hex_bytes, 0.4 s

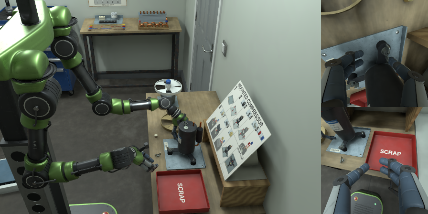R -30 1035 974, 66 71 24, 34 0 -94, 23, tips 0 -20 145, 12 19 147, -12 19 147. L 143 1151 1284, 21 94 -25, 94 -27 -22, 56, tips 0 40 146, 12 -33 146, -12 -33 146. Base. Camera 2017, 0 59 81, 100 -1 0

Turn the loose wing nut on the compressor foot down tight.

800800800800800800D1B80080080080080080080080080087E71E7AC8008008009BE8007D47FB800800800800800800800800800
